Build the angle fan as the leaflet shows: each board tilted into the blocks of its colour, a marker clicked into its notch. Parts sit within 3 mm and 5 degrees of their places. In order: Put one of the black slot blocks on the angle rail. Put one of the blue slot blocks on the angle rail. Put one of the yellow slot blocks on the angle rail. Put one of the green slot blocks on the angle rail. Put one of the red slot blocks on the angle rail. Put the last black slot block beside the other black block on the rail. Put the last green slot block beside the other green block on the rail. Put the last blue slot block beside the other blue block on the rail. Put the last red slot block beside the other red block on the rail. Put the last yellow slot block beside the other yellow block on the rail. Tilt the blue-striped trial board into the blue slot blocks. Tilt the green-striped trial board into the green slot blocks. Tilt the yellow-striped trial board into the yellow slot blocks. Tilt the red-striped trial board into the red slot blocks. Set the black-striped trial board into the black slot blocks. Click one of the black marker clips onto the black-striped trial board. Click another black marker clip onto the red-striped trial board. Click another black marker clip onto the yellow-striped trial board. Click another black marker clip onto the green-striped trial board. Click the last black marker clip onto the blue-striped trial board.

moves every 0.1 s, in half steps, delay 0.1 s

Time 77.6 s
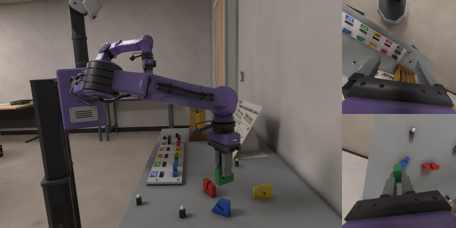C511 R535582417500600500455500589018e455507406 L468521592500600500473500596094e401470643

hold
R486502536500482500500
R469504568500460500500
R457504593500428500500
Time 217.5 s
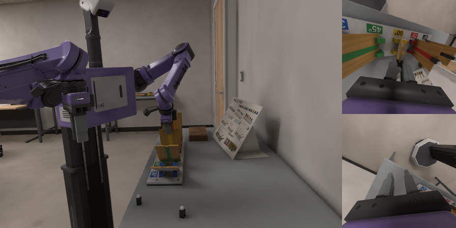C511 R434548410500600500441500581030e352511407 L494576527504585552508448585015e519484563

hold
hold
hold
L500500500
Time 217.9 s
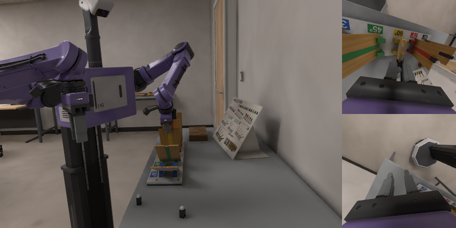C511 R434548410500600500441500581030e352510407 L494576526505585552508448585015e518483563

hold
hold
L501504504
L501508509
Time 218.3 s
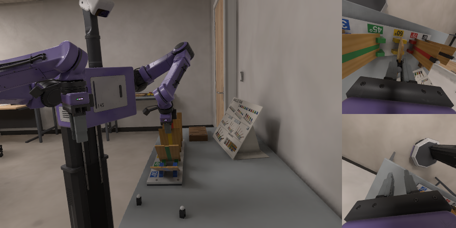C511 R434548410500600500441500581030e352510407 L494576526505585552508448585015e518483563

L501512512
L500512510
L500510507
L501506504502500499500
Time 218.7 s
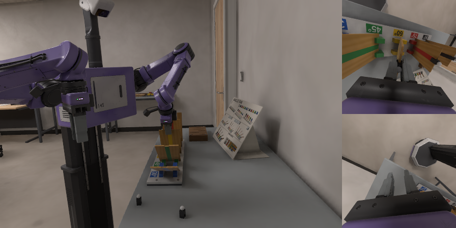C511 R434548410500600500441500581030e352510407 L494577528505586552508448585015e519484564

L501506504
hold
hold
L502506506500500500523
hold
